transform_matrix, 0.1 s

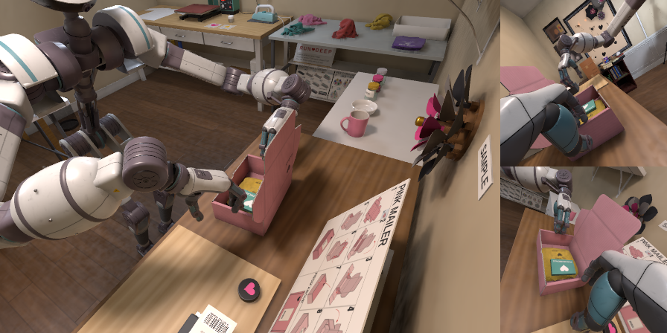R 757 -170 143, 1 0 -100, 59 81 0, 72, tips 21 12 153, 30 104 155, 6 104 154. L 740 154 89, 4 -37 -93, -7 93 -37, 30, tips 21 -33 153, 30 -83 154, 5 -83 155. Base. Camera 1099 -491 698, -42 61 -67, 85 53 -6
right matrix: -0.807 0.590 0.005 0.757 0.590 0.807 0.001 -0.170 -0.004 0.004 -1.000 0.143; gripper: 0.072; thumb: 0.021 0.012 0.153; index: 0.030 0.104 0.155; middle: 0.006 0.104 0.154
left matrix: -0.996 -0.074 0.040 0.740 -0.083 0.925 -0.370 0.154 -0.009 -0.372 -0.928 0.089; gripper: 0.030; thumb: 0.021 -0.033 0.153; index: 0.030 -0.083 0.154; middle: 0.005 -0.083 0.155
base: 0.000 0.000 0.000

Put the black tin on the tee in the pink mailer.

right matrix: -0.641 0.768 0.005 0.773 0.768 0.641 0.000 -0.214 -0.004 0.004 -1.000 0.146; thumb: 0.022 0.011 0.153; index: 0.030 0.103 0.155
left matrix: -0.996 -0.076 0.036 0.740 -0.083 0.927 -0.365 0.155 -0.006 -0.366 -0.930 0.086; gripper: 0.029; middle: 0.006 -0.083 0.155
